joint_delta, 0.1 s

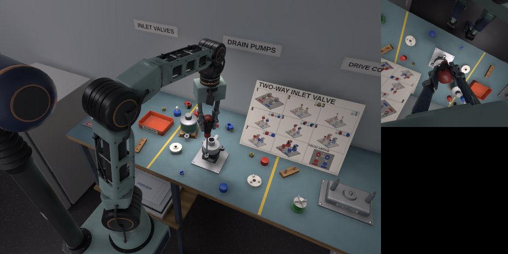R joints 60 4 47 97 -3 82 -53, 415 -102 249, -1 0 -100, -65 76 1, 31. Torso joints 298. Base. Camera -224 -368 868, 65 35 -68, 45 -89 -2

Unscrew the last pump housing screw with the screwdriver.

R481495477502508500755470 B500500500
